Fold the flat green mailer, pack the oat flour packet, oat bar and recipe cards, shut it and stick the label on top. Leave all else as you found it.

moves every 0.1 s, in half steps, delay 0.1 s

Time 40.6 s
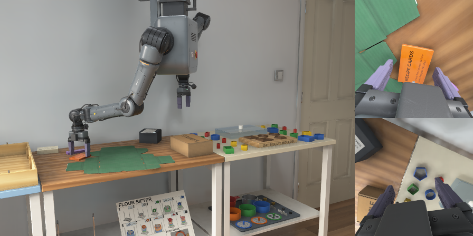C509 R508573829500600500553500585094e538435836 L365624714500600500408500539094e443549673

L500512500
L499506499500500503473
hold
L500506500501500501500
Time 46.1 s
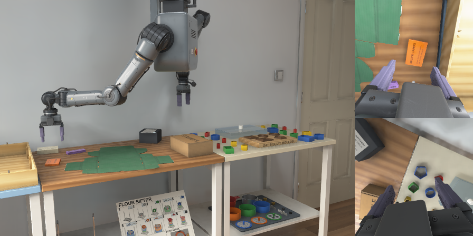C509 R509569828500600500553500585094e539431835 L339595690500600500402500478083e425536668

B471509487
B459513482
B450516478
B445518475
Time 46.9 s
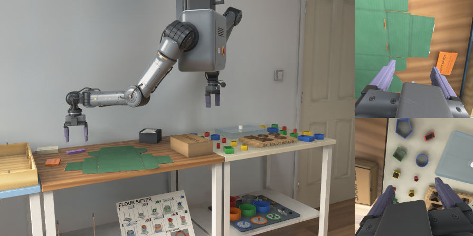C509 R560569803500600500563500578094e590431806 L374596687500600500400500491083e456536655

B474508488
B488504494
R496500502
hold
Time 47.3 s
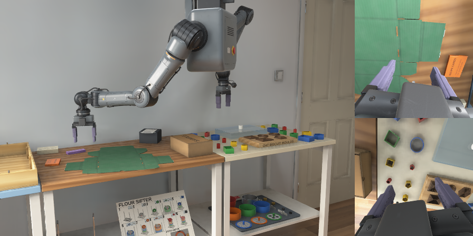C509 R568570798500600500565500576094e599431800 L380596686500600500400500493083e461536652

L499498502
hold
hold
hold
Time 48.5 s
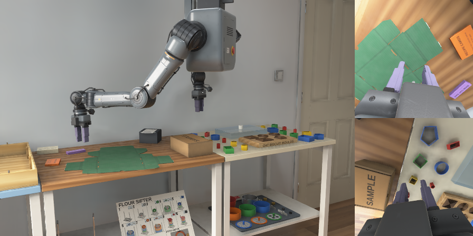C509 R525576795502600500552499586017e580467822 L379595679504600493427508568030e460537646

R401520473499462494500 L499498482498562496500
R417520457499462494500e404606506 L499498482498562496500
R436522436499464494500e399582499 L500500480497562495500
R450522418499464494500e391564493 L499500482497562495500
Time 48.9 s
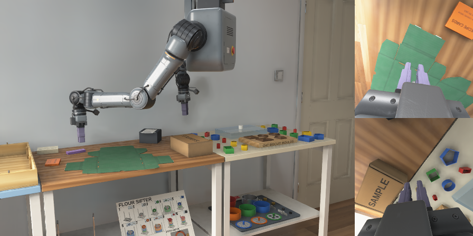C509 R505582784507600500522499597016e559490824 L379594675503599489473512596016e459538643

R464524400498464493500e379548486 L499500482497562495500
R471524391498462493500e366530479 L499500482497562495500
R476524389499462494500e358520467 L498502483497562495500
R477524387499464494500e349508452 L498504483497562495500
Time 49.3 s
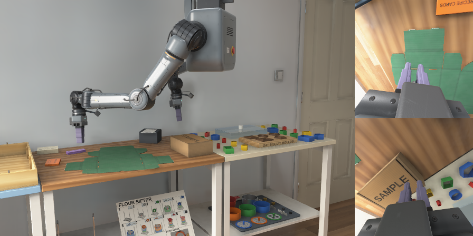C509 R499586763511599501497499600016e530498819 L379594671501599485515514598016e459538640

R477522387499470494500e346496437 L501506483497562495500
R477522387498474496500e350484419 L501506483498562496500
R478524386497484498500e359476404 L501508483498562496500
R478524386e381486393 L501508483497562495500
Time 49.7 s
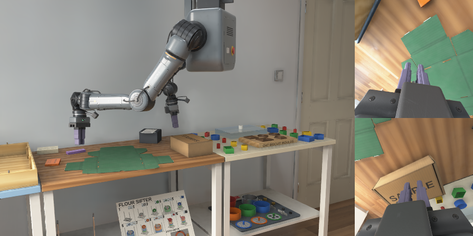C509 R494591738513599503478500598016e497495802 L379596668496599484560515579016e460539637

R476522389500500500500e411510394 L501508483497562495500
R477522387 L502508484497562495500
R479524384e441520387 L501510483497562495500
R476524385e446508384 L501510483497562495500
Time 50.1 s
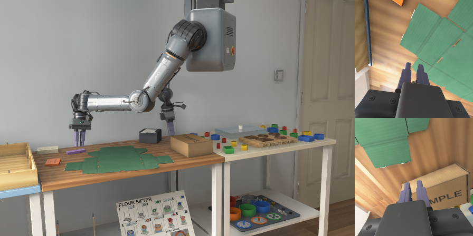C509 R489597713514599503478500598016e480499777 L379598664492598483590514541016e460540633

R472522386e464516387 L500510484498562496500
R477522387e479526391 L502510484498562496500
R477524387e487524390 L502510484497562495500
R477526390e500532393 L501508483497562495500
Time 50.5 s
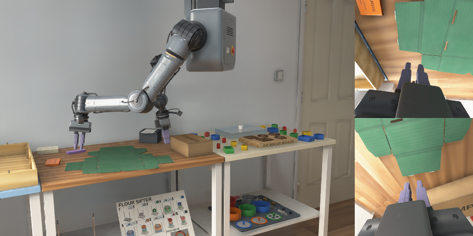C509 R483602688514599503478500598016e474503752 L379600660488598486599511494016e459539628

R479538410e512536410 L500506484497562495500
R486556433e520538429 L501510483497564495500
R493576467e532554456 L501510486497564495500
R497588490e540564478 L501508483497562495500
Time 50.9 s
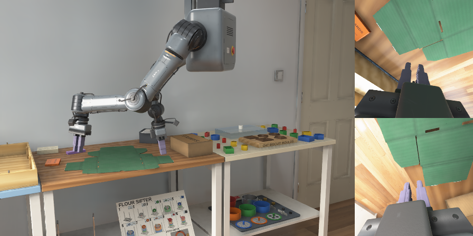C509 R480614673514599503478500598016e478513735 L379602656486598489585506448016e456537622

R499568504e532550492 L501508486498562496500
R499536504e521530499 L501508486498562496500
R499522502e514520501 L501508483497562495500
R500518500e511516499 L501512483497560495500
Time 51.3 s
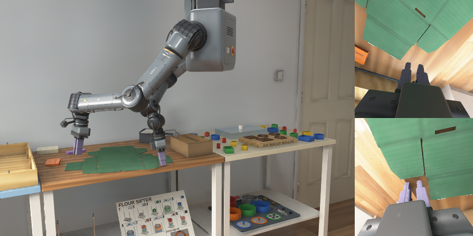C509 R480624673514599503478500598016e484521734 L380604653485599494551502414016e454534615

R500514500 L501526486498552496500
L500542487498542496500
L501570493500524497500
L500586500
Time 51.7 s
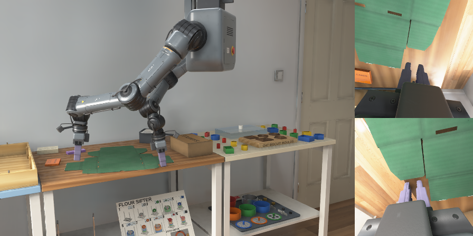C509 R480625673513599503478500598016e484522734 L380617651487599497522500402016e452532611

L501568498
L498538499
L498522499
L500518500
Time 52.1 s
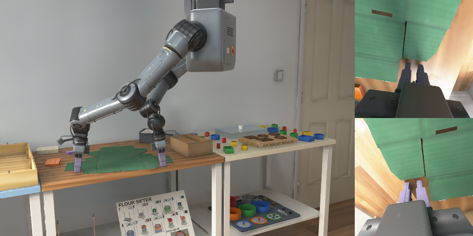C509 R480625673513599503478500598016e484522734 L380625651487599497522500402016e452532614

L501512498499500502500
hold
hold
R486510499 L514508501
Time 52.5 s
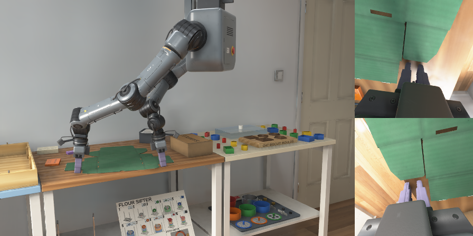C509 R480624673514599503478500598016e484522734 L380625651487599497522500402016e452532614

R472506496 L526504505
R471502495 L526500505
R480498500500500503500 L514496498
R492496504499494504500 L523496487500494497500
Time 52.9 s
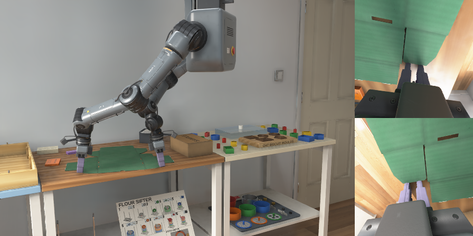C509 R478624673515599504477500597016e484521732 L382624651485599497522500403016e455534611

R505494509499488504500 L541500474501488496500
R516496512499484504500 L557506463501484496500
R516498515499482504500 L562506460501482496500
R517498521498480503500 L566506458501480496500
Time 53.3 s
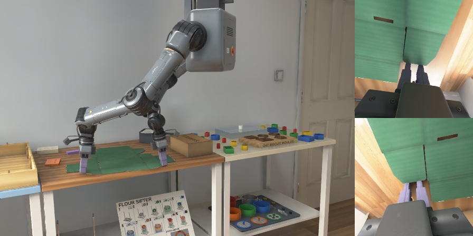C509 R482624676514599505466500594016e484521736 L390623643485599495534501406016e462537602

R517498524498478503500 L572506457501478496500
R516498528500476503500 L578506460501476496500e561520464
R516498531499474504500 L581506462501474496500e566520468
R511498537498474503500 L584506467501474496500
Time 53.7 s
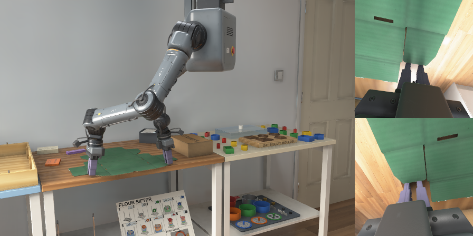C509 R489624684513599508447500585016e483520741 L405623632486599492553501416016e475540593

R509498543498472503500 L587506474501472496500
R506498548499472504500 L588506483502472494500
R503498551498472503500e489478540 L589506491502472494500
R498498557498470503500 L587506500502472497500
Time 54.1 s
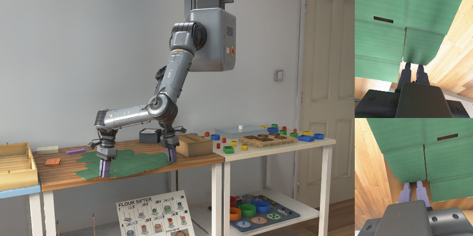C509 R492624696511599511429500571016e482518750 L422623627489599489571500429016e488543587

R492496562498470503500 L587506510502472497500e569520506
R489498565498472503500 L585504518501470496500e569524519
R485498567498472503500 L580504528502472497500
R481496566496472502500e509484566 L577504535504474495500
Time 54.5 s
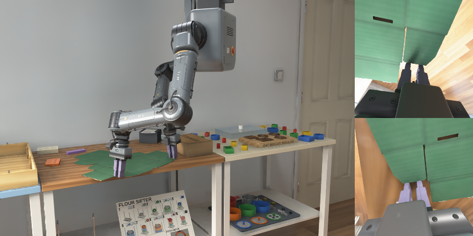C509 R491624710509599513417500555016e481513761 L436623629491599487583501444016e502546588

R479496565496474502500e514486570 L571504539504474495500
R478498564496476505500e516484564 L568504546504474498500
R474498559495476503500e522488563 L562502547504476498500
R475496551496478502500e519486556 L555500546504478498500
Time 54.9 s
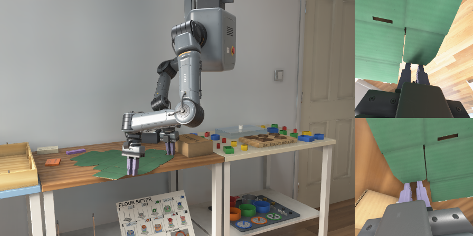C509 R487624728506599515407500536016e484510775 L451623637494599486593500464016e513548593

R476496550496480502500e520488552 L551502548504480498500
R478498541496482502500e524494547 L544502545504482498500
R481498534496486502500e520492539 L537502540504486498500
R490502523 L522506520504492498500
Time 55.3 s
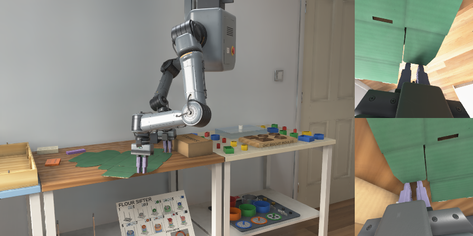C509 R483624739504599515403500525016e489508785 L459624644496599485597500475016e518549596

R497508510496498502500 L507510501
R498506496 L503506500
R497504488 L504502508
R496502486 L501498511500500500500
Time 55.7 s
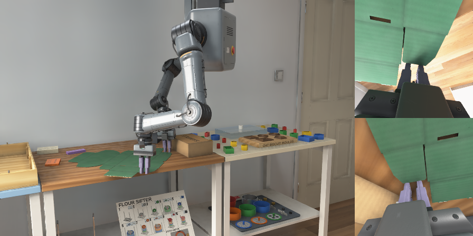C509 R483624739504599515403500524016e490508786 L459625644497599486597500476016e517548595

R494498485 L501496511
R494494485 L501496511
R494488485 L501496511
R494482482 L503496512
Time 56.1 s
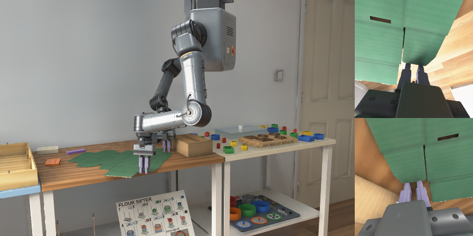C509 R483624739504599516403500524016e489508785 L459624644496599485597500476016e518549596

R495478481 L504496514
R495484481
hold
hold
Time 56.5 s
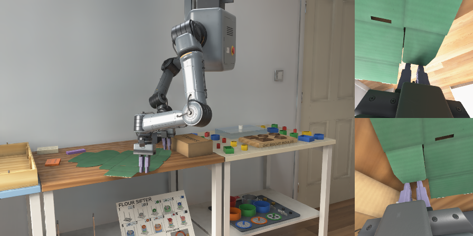C509 R483621739504599516403500524016e489507786 L459624644496599485597500476016e518549596

R492486478 L503498512
R487472472493500502500
R485464460490500503500 L501500511
R486466450488500503500 L501502506506500499500
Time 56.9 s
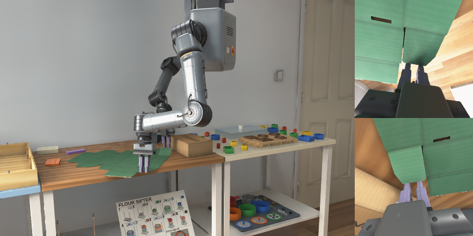C509 R482616737504599515403500524016e487505786 L459624644496599484597500476016e518549596

R482474435483500505500e487490490 L500502503
R481484421481500505500 L502502501
R484496426483500505500
R485506435486502504500
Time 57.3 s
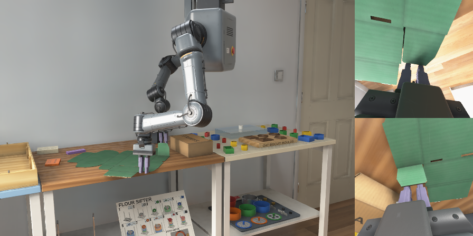C509 R478612723501600505403500523016e485504782 L459624644497599487597500476016e518549596

R486520438490500503500 L500500500
R488534447
R491540460497500500500
R494540475
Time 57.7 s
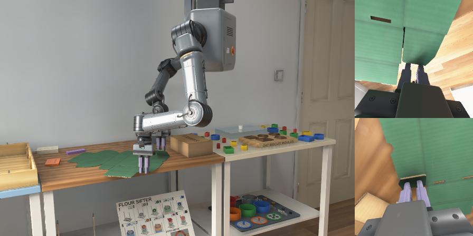C509 R475620710500600500403500524016e484510774 L459624644497599487597500476016e518549596

R499528489e498510480
R500516497e499504489
R503516502 L500502500
R508520503 L502506501
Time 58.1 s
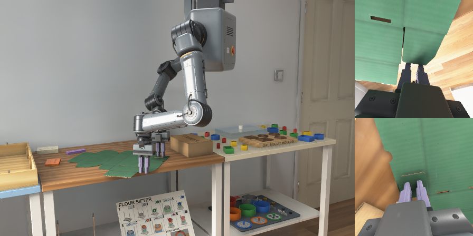C509 R475622709500600499403500524016e484512772 L459624644497599487597500476016e518549595

R509522505 L504504508
L506500515
L506498515
L504494514
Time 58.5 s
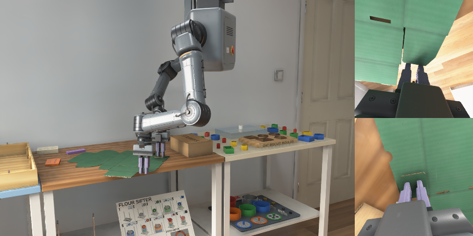C509 R475623709499600499403500524016e484512773 L459625644496599485597500476016e517549595

L504490514
L504488514
L505484517
L505478519
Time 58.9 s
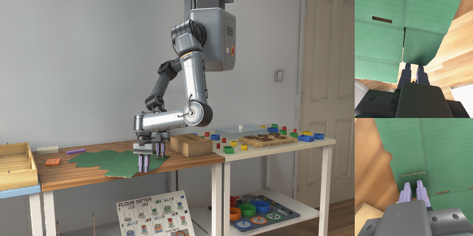C509 R475623709499600499403500524016e484512773 L459622644496599485597500476016e520550599

L506474525
L508472529
L510468539508500499500
L513468548511500499500
